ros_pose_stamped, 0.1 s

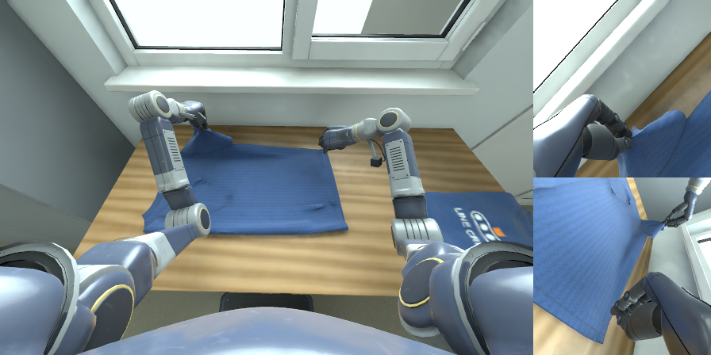R 582 -234 876, 45 0 -89, 3 100 1, 0, tips 14 49 119, 24 51 126, 3 47 124, -12 51 121, -28 53 109. L 629 236 944, 20 0 -98, -95 25 -20, 0, tips 15 -40 125, 21 -52 126, 6 -50 126, -13 -47 122, -28 -48 109. Base. Head 0 56. Camera 105 -1 1388, 56 0 -83, 0 -100 0
right_pose: {position: {x: 0.5817, y: -0.2341, z: 0.8762}, orientation: {x: 0.014, y: 0.973, z: 0.002, w: 0.229}}
right_gripper: {position: 0.0000}
right_thumb: {thumb_x: 0.0145, thumb_y: 0.0489, thumb_z: 0.1195}
right_index: {index_x: 0.0244, index_y: 0.0507, index_z: 0.1259}
right_middle: {middle_x: 0.0033, middle_y: 0.0468, middle_z: 0.1236}
right_ring: {ring_x: -0.0123, ring_y: 0.0511, ring_z: 0.1212}
right_little: {little_x: -0.0280, little_y: 0.0530, little_z: 0.1089}
left_pose: {position: {x: 0.6290, y: 0.2364, z: 0.9444}, orientation: {x: -0.611, y: 0.785, z: -0.062, w: 0.082}}
left_gripper: {position: 0.0000}
left_thumb: {thumb_x: 0.0148, thumb_y: -0.0395, thumb_z: 0.1252}
left_index: {index_x: 0.0211, index_y: -0.0522, index_z: 0.1262}
left_middle: {middle_x: 0.0059, middle_y: -0.0500, middle_z: 0.1258}
left_ring: {ring_x: -0.0128, ring_y: -0.0472, ring_z: 0.1218}
left_little: {little_x: -0.0278, little_y: -0.0484, little_z: 0.1093}
base: {forward: 0.0000, left: 0.0000, turn_left: 0.000}
head: {pan: 0.000, tilt: 0.976}

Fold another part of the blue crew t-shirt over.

right_pose: {position: {x: 0.5832, y: -0.2345, z: 0.8764}, orientation: {x: 0.016, y: 0.974, z: 0.002, w: 0.227}}
right_gripper: {position: 0.0023}
right_thumb: {thumb_x: 0.0114, thumb_y: 0.0343, thumb_z: 0.1214}
right_index: {index_x: 0.0253, index_y: 0.0601, index_z: 0.1278}
right_middle: {middle_x: 0.0018, middle_y: 0.0563, middle_z: 0.1261}
right_ring: {ring_x: -0.0122, ring_y: 0.0571, ring_z: 0.1222}
right_little: {little_x: -0.0285, little_y: 0.0595, little_z: 0.1099}
left_pose: {position: {x: 0.6292, y: 0.2362, z: 0.9446}, orientation: {x: -0.611, y: 0.785, z: -0.062, w: 0.082}}
left_thumb: {thumb_x: 0.0197, thumb_y: -0.0784, thumb_z: 0.1044}
left_index: {index_x: 0.0189, index_y: -0.0286, index_z: 0.1146}
left_middle: {middle_x: 0.0051, middle_y: -0.0391, middle_z: 0.1198}
left_ring: {ring_x: -0.0128, ring_y: -0.0474, ring_z: 0.1217}
left_little: {little_x: -0.0278, little_y: -0.0492, little_z: 0.1093}
